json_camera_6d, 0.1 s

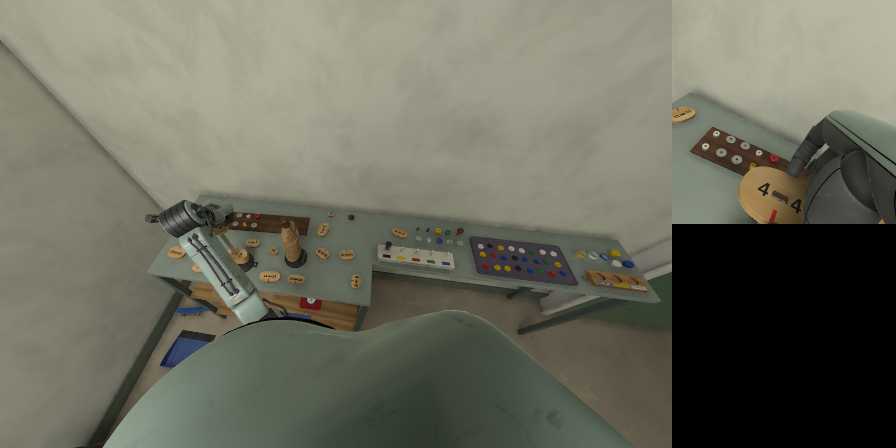R -404 12 766, -24 55 80, 15 -79 59, 32, tips 20 20 135, 21 90 135, 8 54 76, -13 52 68. Base. Head -40 54. Camera 886, 0 -59 -81
{"arm": {"position": [-0.404, 0.012, 0.766], "rotation": [-0.960, -0.259, -0.109, 0.147, -0.795, 0.589], "gripper": 0.032, "thumb": [0.020, 0.020, 0.135], "index": [0.021, 0.090, 0.135], "middle": [0.008, 0.054, 0.076], "ring": [-0.013, 0.052, 0.068]}, "base": [0.000, 0.000, 0.000], "head": [-0.691, 0.936]}

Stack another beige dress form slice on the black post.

{"arm": {"position": [-0.404, 0.017, 0.769], "rotation": [-0.960, -0.259, -0.109, 0.147, -0.795, 0.589], "gripper": 0.018, "thumb": [0.021, 0.025, 0.135], "index": [0.022, 0.086, 0.134], "middle": [0.008, 0.053, 0.076], "ring": [-0.013, 0.052, 0.068]}, "base": [0.000, 0.000, -0.001], "head": [-0.691, 0.936]}
